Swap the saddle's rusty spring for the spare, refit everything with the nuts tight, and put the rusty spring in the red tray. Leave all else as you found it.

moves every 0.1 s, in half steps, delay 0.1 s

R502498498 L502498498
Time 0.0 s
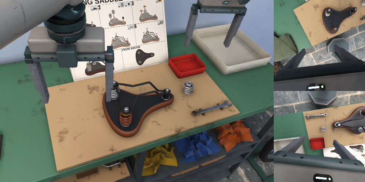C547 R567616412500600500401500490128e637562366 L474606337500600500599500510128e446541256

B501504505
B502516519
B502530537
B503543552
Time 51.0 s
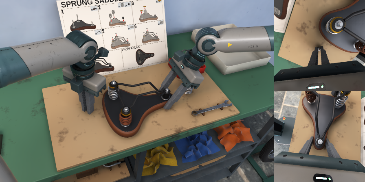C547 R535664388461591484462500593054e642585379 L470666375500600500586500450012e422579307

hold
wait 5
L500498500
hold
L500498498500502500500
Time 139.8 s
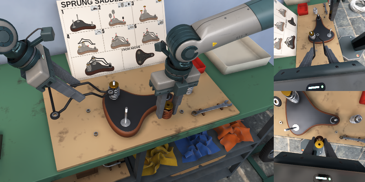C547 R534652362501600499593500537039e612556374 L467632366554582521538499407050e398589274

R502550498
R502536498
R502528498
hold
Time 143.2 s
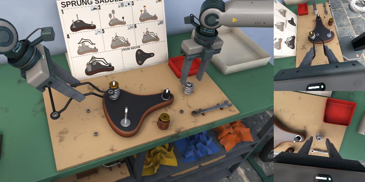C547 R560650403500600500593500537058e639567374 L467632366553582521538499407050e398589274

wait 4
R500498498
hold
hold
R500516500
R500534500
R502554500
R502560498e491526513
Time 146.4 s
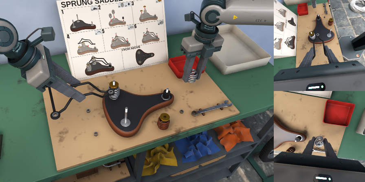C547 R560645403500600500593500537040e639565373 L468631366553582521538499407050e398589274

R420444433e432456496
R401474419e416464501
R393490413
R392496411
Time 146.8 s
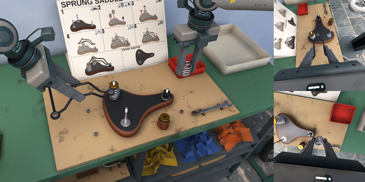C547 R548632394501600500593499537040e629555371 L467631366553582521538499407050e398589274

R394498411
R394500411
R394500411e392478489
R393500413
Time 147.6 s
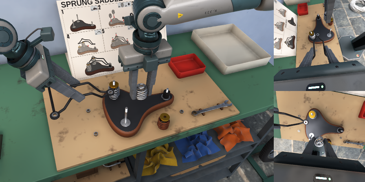C547 R510632365501600500593499537040e593547368 L467632366554582521538499407050e398589274

R466504468
R483502483
R495500492
hold
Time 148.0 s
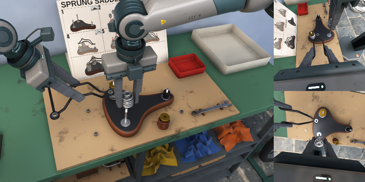C547 R502633359501600500593500537040e585547366 L467632366554582521538499407050e398589274

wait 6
R504498498
hold
R504498500
R504498500
hold
hold
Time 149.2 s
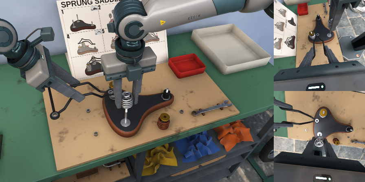C547 R502633359500600500593500537040e585547366 L467632366554582521538499407050e398589274

hold
R504500498
R506504498
R506514500
R504524500
R504538498
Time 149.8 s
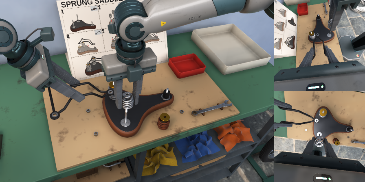C547 R502634359500600500593500537040e585547366 L467632366554582521538499407050e398589274

R502548498
R502556498
R502560498
R504556500e485524511
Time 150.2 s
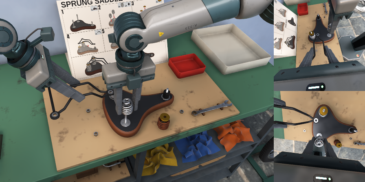C547 R502642359501600499593500537040e584551368 L467632366554582521538499407050e398589274

R504548498
R504538498
R504530498
R502518498
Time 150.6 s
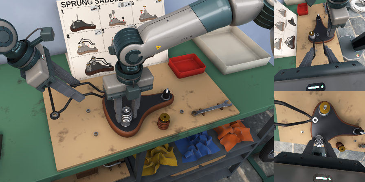C547 R503652359501600500593500537040e582554370 L467632366554582521538499407050e398589274

hold
hold
hold
R502500498500500500519
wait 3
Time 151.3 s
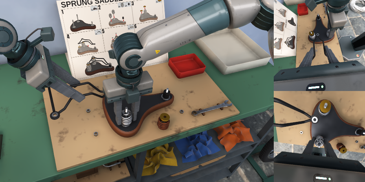C547 R503654359501600500593500537040e581555370 L467632366554582521538499407050e398589274

hold
hold
hold
hold
R504486500
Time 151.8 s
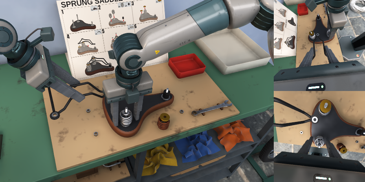C547 R502654359501600500593500537059e581556370 L467632366554582521538499407050e398589274

R502466500
R504436500
R506408498
R530404502
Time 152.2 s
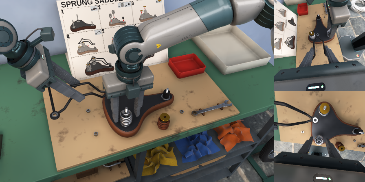C547 R503648359500600500593500537059e582554369 L467632366554582521538499407050e398589274

R566424504
R600456510
R619480512
R621502512500500500500e612498507
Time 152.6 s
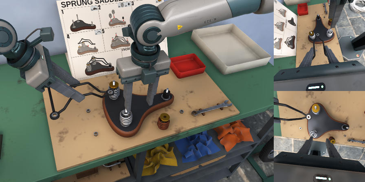C547 R514636360500600500593500537059e593547368 L467632366554582521538499407050e398589274

R614522511
R590542508
R558558504
R530560502
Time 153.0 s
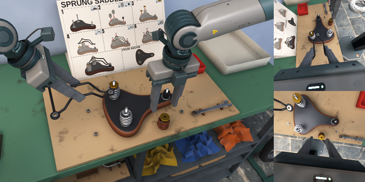C547 R533642362500600500593500537059e614549370 L467631366553582521538499407050e398589274

R512550499
R506532498
hold
hold
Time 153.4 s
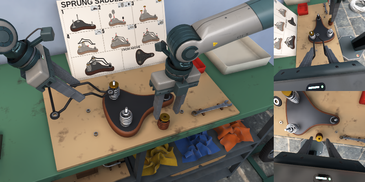C547 R534648362500600500593500537059e614552372 L467632366554582521538499407050e398589274

hold
hold
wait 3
R500508498
R500518500
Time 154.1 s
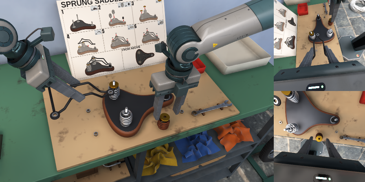C547 R534649362500600500593500537059e613553372 L467632366554582521538499407050e398589274

R500524500
R502522500
hold
R502506498
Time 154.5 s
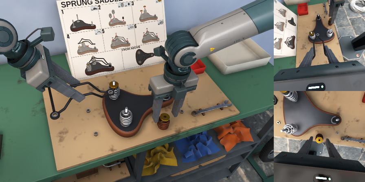C547 R534653362500600500593500537059e612554373 L467632366554582521538499407050e398589274

hold
hold
R502498498500500500460
R502498498500500500460
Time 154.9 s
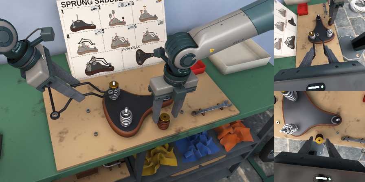C547 R534653362500600500593500537052e612555373 L467632366554582521538499407050e398589274

R502498498500500500464
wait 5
R502478498
R500456498
R490424497e503466478
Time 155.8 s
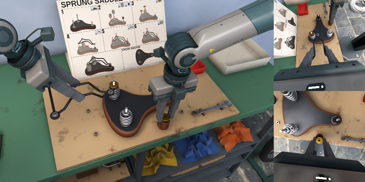C547 R534653362501600500593500537031e612554373 L467632366554582521538499407050e398589274

R476408496e490458475
R444420492e453464479
R413446488
R393476485
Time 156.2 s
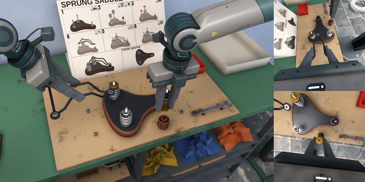C547 R530639362500600500593500537031e611548369 L468631366553582521538499407050e398589274

R389492485
R401498486
R419500489
R444502492
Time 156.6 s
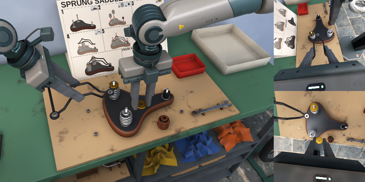C547 R511636360501600499593499537031e592547368 L467632366554582521538499407050e398589274

R464506496
R482506497
hold
hold
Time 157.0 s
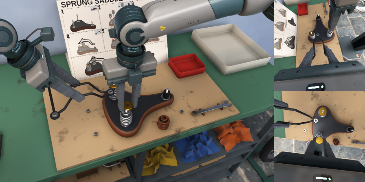C547 R503637359501600500593499537031e585549367 L467632366554582521538499407050e398589274

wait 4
R504500498
R504502498
R504508498
R502514498
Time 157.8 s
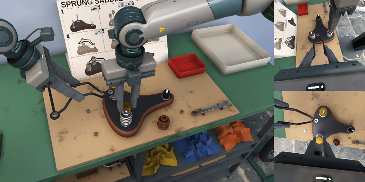C547 R502638359501600500593500537031e584549367 L467632366554582521538499407050e398589274

R502520498
R502524498
R502524498
R502520498
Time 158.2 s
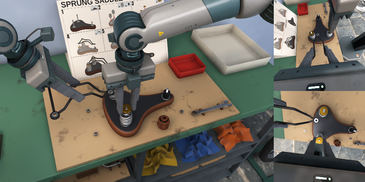C547 R502641359501600500593500537031e584550368 L467632366554582521538499407050e398589274

R502512500
hold
R504500498
hold
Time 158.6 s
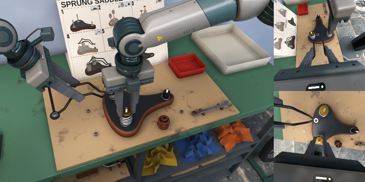C547 R502644359501600500593500537031e583552369 L467632366554582521538499407050e398589274

hold
hold
R502500498500500500527
hold
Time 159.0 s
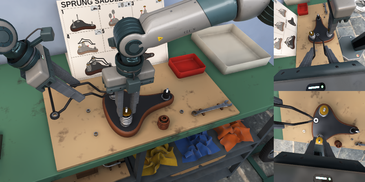C547 R502644359500600500593500537031e583552369 L467632366554582521538499407050e398589274

hold
hold
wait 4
R504486500
R506466500500498500500e508486493
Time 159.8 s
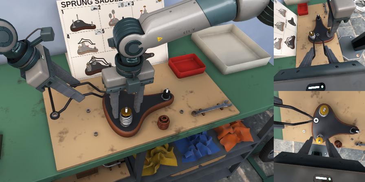C547 R502644359501600500593499537058e583552369 L467632366554582521538499407050e398589274

R525452510500482502500
R559450522500454502500
R590464536500428500462
R611478545500412500500
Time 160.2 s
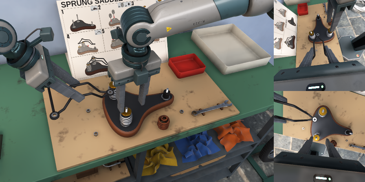C547 R508637361500600500586500552058e588549368 L467632366554582521538499407050e398589274

R619492548500404500500 L516498503
R621498548500400500500e620548530 L534498508
R621498548500400498500e619548522 L561498516
R621498548500400498500e617550514 L585498523
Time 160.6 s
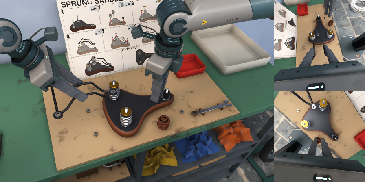C547 R530635370500600500537500593020e615558375 L472632367554582521538499407050e399588277

R617508548500396498500e614558511 L599500526
R611524543500390498500e606566509 L606500529
R588552534500388498500e581574513 L606500531
R557582520500390498500e551576517 L606500531
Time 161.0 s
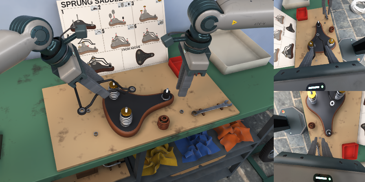C547 R547638377500600500483500598020e630565376 L487632372553582521538499407050e404586285

R527596510500402498500 L604498529502498500500
R510594503500418500500 L599498526
R502576498500436500500 L589498522e548486559
R502554496500456500500 L575498519e545486551
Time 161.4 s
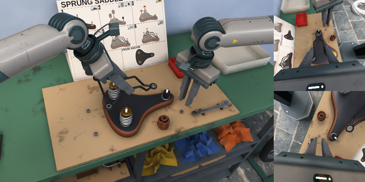C547 R552654379500600500433500574020e637578379 L505632377553582522538500408050e412583297

R500532498500472500500 L559498514
L541498511
R498504498 L526498506
hold
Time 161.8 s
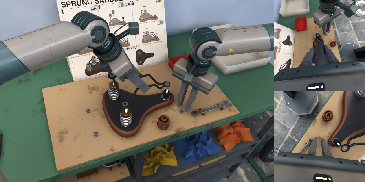C547 R553660379500600500421500562020e637583380 L515633380553582522538500408050e419580304

hold
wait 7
R498498496 L498498496
L496498496
hold
